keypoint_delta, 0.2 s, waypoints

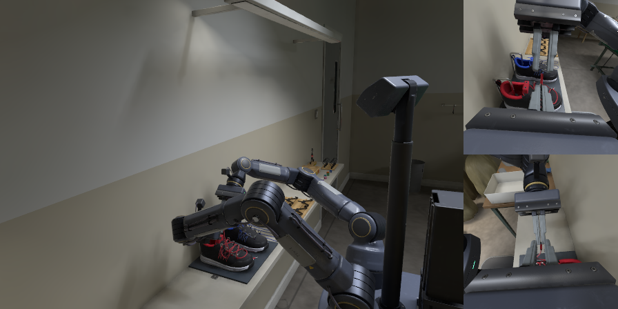R -55 488 1093, -36 67 -65, -88 0 48, 15. L -70 529 1064, 43 43 79, 88 0 -48, 2. Base. Camera 719, -1 23 97, 100 4 0

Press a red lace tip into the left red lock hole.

R499517496501501503501501503 L500499501496502501504502496 B500499500
